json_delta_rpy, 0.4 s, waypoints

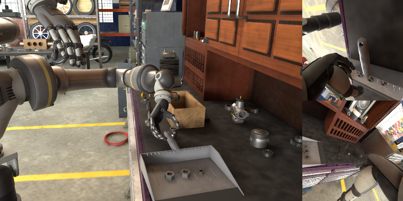R 425 77 373, 0 0 -100, 100 0 0, 81, tips 13 -10 103, 18 89 104, 3 90 105, -11 90 102, -24 88 86. L 485 402 92, 86 -30 -42, 51 57 64, 43, tips 13 -11 104, 18 -67 105, 4 -67 105, -10 -68 102, -23 -69 92. Camera 927 -253 467, -59 74 -32, 78 63 0

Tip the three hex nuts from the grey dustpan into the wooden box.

{"right": {"position": {"x": 0.1, "y": 0.0, "z": 0.0}}, "left": {"position": {"x": 14.1, "y": -1.7, "z": -40.0}, "rotation": {"roll": 0.0, "pitch": 0.1, "yaw": 0.7}, "grip": 0.51, "thumb": {"thumb_x": 0.0, "thumb_y": -2.0, "thumb_z": 0.0}, "index": {"index_x": 0.0, "index_y": 2.0, "index_z": 0.0}, "middle": {"middle_x": 0.0, "middle_y": 1.0, "middle_z": 0.0}, "ring": {"ring_x": 0.0, "ring_y": 2.0, "ring_z": 0.0}, "little": {"little_x": 0.0, "little_y": 1.0, "little_z": 0.0}}}
